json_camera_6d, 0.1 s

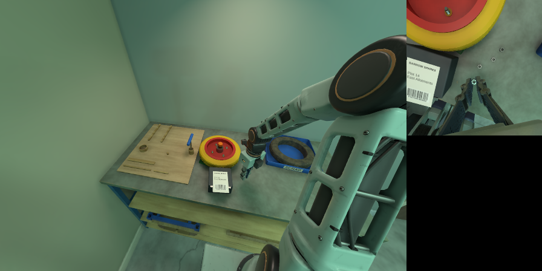R 216 207 703, 0 75 66, 87 -32 37, 12. Base. Camera 1594, 0 -76 -65
{"arm": {"position": [0.216, 0.207, 0.703], "rotation": [-0.492, -0.576, 0.653, 0.871, -0.325, 0.369], "gripper": 0.012}, "base": [0.000, 0.000, 0.000]}

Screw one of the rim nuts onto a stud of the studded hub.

{"arm": {"position": [0.208, 0.186, 0.700], "rotation": [-0.804, -0.391, 0.448, 0.595, -0.534, 0.601], "gripper": 0.000}, "base": [0.000, 0.000, 0.000]}
